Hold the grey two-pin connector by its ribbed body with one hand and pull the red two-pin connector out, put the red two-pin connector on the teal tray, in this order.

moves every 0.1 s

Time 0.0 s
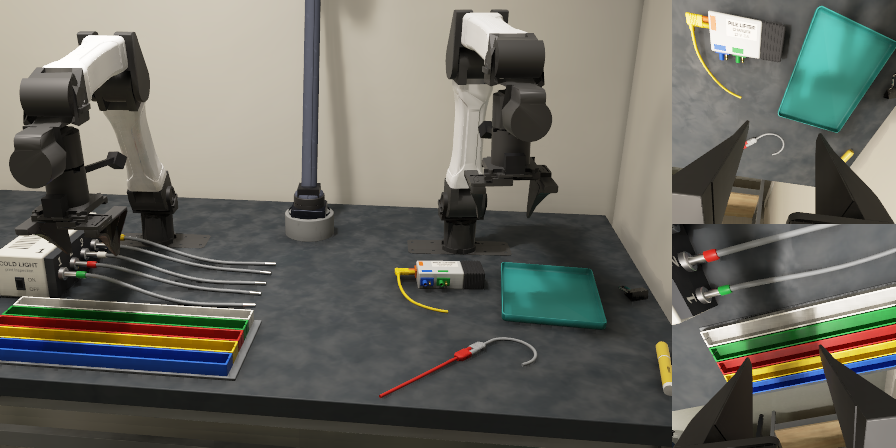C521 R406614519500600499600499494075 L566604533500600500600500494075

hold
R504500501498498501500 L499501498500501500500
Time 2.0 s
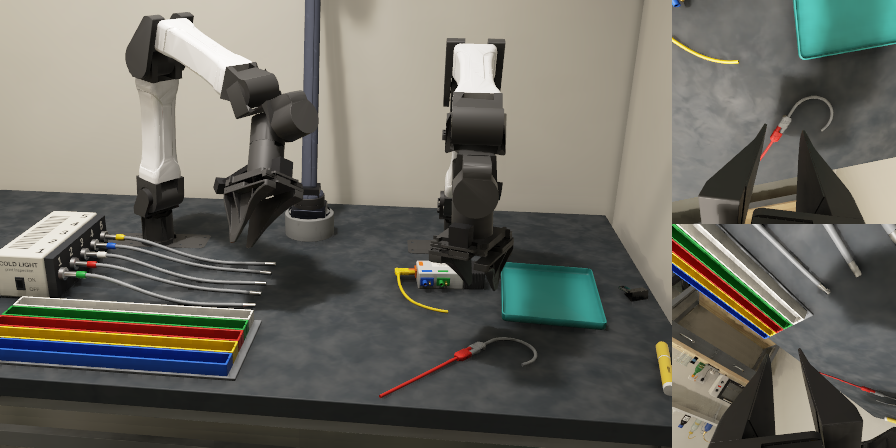C521 R465611526497574433559555559032 L554622504501600502584500446038

R541499505488483507500 L493513479499510500500
R541499505487482507500 L492512479499511500500
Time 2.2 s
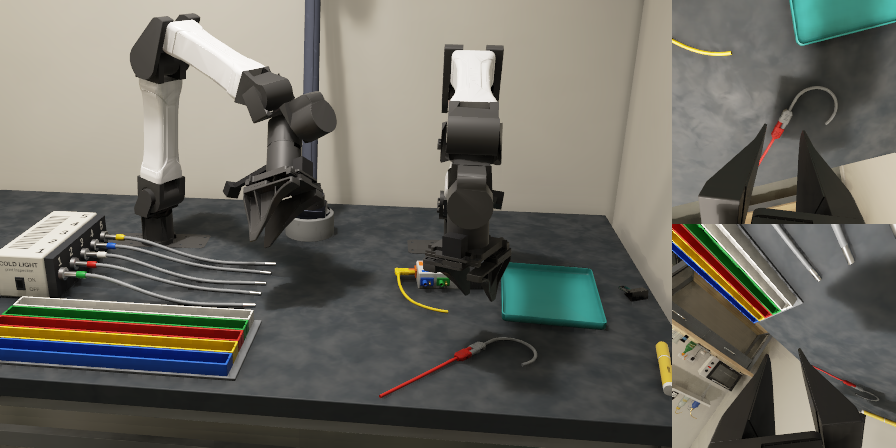C521 R473611527502569428550562561032 L552624500501600501580500440038

R541498505487482507500 L491512479500511500500
R541498505487482507500 L491512479500510500500
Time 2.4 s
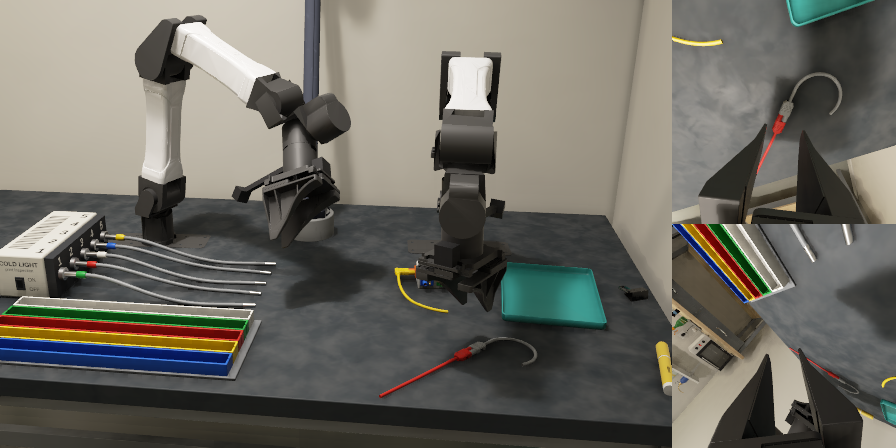C521 R481610528508563423539569561032 L550627496500600501576500435038

R540497505488483507500 L492513480500510499500
R538498505488483508500 L493512481500510499500
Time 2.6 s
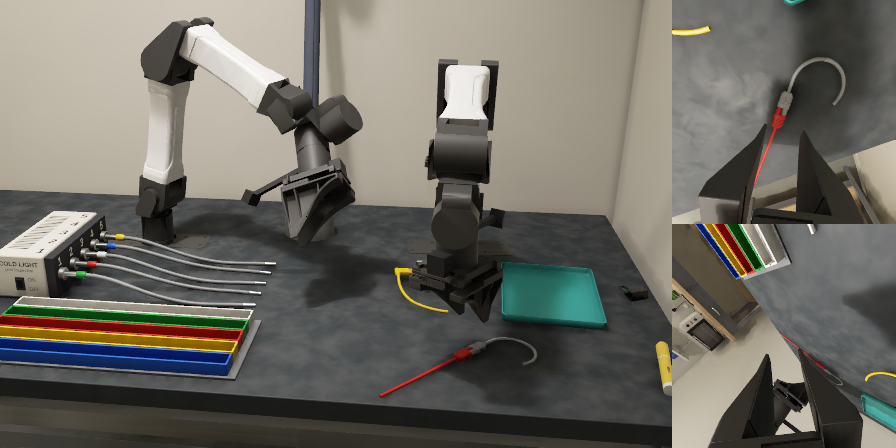C521 R488610529514558420529575559032 L549629493501600501572500430038

R535498505487483508500 L494511483500510500500
R528498504489485506500 L495509487500509500500
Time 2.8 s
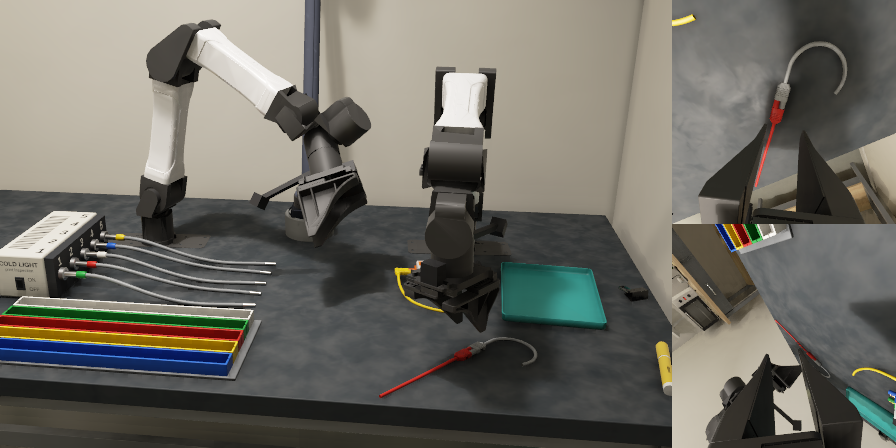C521 R494610530520552417519581556032 L548631490501600501568500426038

R519498503491488505500 L497507491501508500500
R510499501494492503500 L498504495
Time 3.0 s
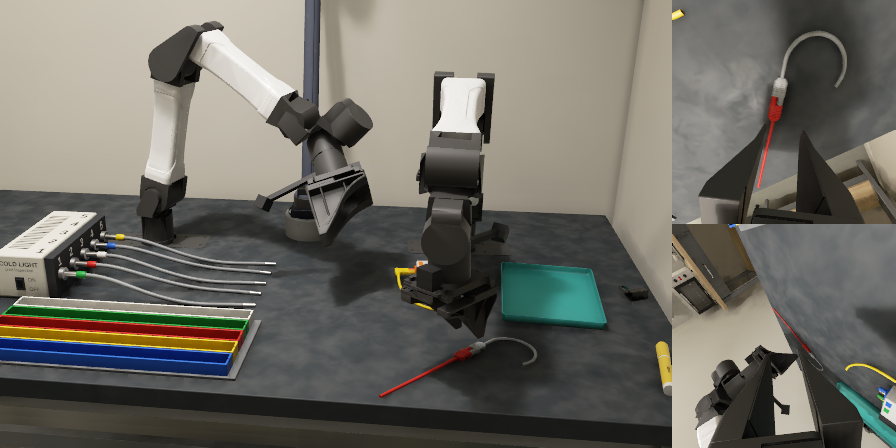C521 R498609530525549416513584553032 L547632488501600501564500423038

R504500500
L500501500500501500500
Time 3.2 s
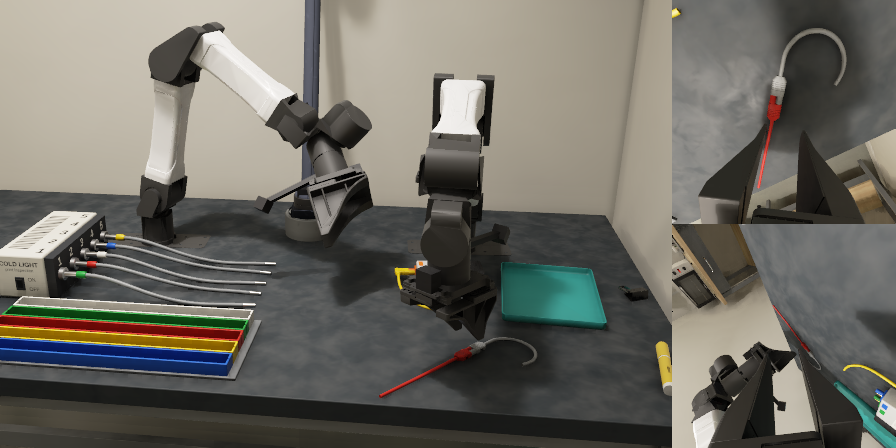C521 R498609530526548416511585552032 L547632488501600501564500423038

hold
hold
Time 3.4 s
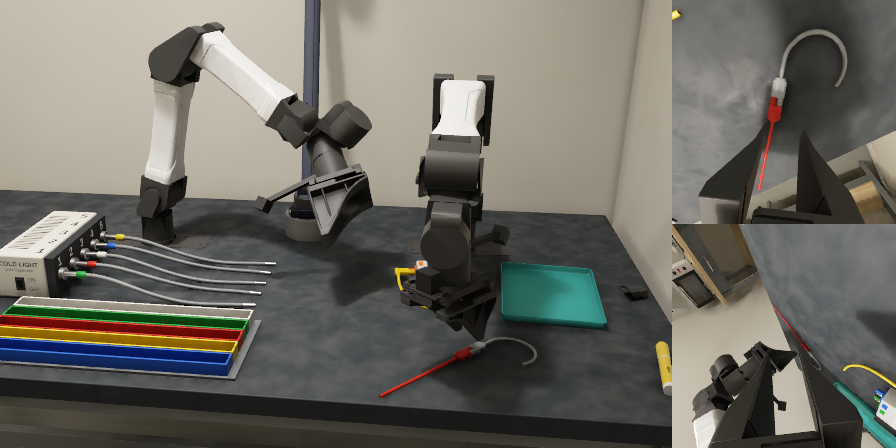C521 R498609530526548416511585552032 L547632488501600501564500423038

L499501500
L496509503499501500500
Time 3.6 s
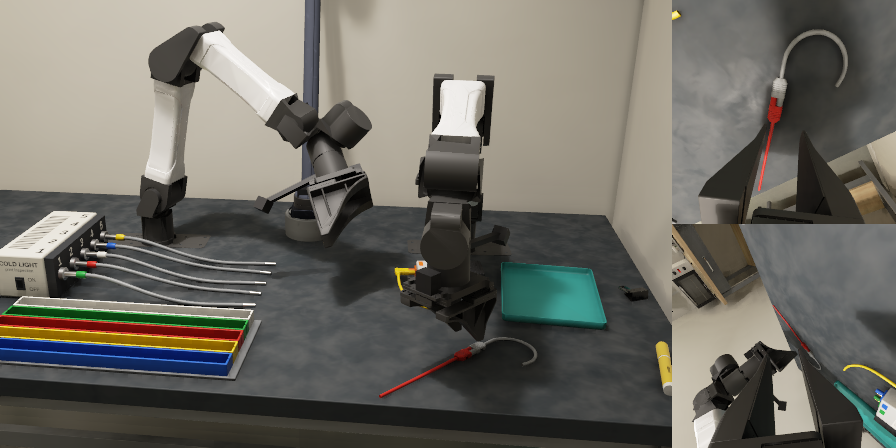C521 R498609530526548416511585552032 L547632488501600502564501423038

L494518507499501501500
L495524507
